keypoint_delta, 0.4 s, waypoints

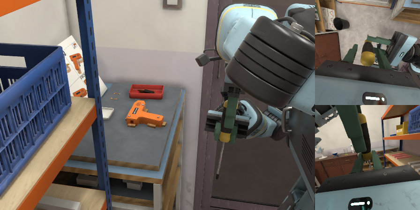R 162 452 642, -25 -23 -94, -96 -6 27, 25. L 170 406 649, -11 96 -27, 26 29 92, 56. Base. Camera 1571, 0 49 87, 100 0 0

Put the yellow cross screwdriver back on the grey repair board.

R500519495473496507521500494 L505452514 B500500500
